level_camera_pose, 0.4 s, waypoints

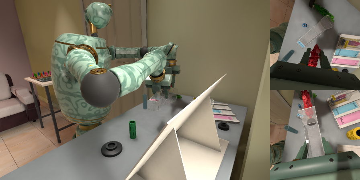R 117 244 676, 21 85 48, 91 0 -42, 44. L 201 249 860, -1 100 -3, 91 0 -41, 30. Base. Camera 1178, -1 30 95, 100 4 0
R529561419521585548591500458044 L550562465499600497591500459030 B500500500

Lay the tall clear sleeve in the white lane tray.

R529561419521585548591500458038 L549562462499600497591500459028
